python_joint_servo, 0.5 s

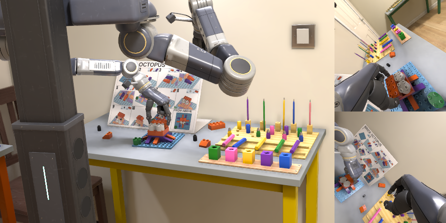R joints 83 70 -55 121 76 -94 16, 398 -319 312, 0 0 -100, 99 17 0, 9, tips 15 30 124, 15 64 126, 6 43 74, -10 40 66, -22 40 59. L joints 5 66 -89 67 91 -51 -41, 445 -134 74, 0 0 -100, 8 100 0, 40, tips 14 -8 124, 15 -81 126, 6 -45 63, -10 -43 56, -22 -41 51. Torso joints 601. Base. Camera -1179 -675 600, 92 29 -27, 28 -96 -7
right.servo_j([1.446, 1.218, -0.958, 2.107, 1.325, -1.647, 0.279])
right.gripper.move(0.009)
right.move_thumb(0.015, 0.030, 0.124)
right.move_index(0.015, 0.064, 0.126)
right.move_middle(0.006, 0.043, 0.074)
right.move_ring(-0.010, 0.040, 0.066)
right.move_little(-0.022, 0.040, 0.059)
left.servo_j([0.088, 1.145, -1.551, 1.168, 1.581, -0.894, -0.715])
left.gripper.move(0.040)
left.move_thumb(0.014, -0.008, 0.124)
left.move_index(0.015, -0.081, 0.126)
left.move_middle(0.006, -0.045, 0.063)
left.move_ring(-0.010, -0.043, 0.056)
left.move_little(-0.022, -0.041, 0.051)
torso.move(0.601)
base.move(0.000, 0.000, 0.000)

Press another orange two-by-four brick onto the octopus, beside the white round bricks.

right.servo_j([1.445, 1.219, -0.957, 2.107, 1.326, -1.648, 0.280])
right.gripper.move(0.008)
right.move_thumb(0.015, 0.029, 0.124)
right.move_index(0.015, 0.063, 0.126)
right.move_little(-0.021, 0.040, 0.059)
left.servo_j([0.096, 1.140, -1.559, 1.188, 1.562, -0.884, -0.698])
left.gripper.move(0.025)
left.move_thumb(0.015, -0.027, 0.122)
left.move_index(0.016, -0.064, 0.123)
left.move_middle(0.006, -0.044, 0.063)
left.move_little(-0.021, -0.041, 0.052)
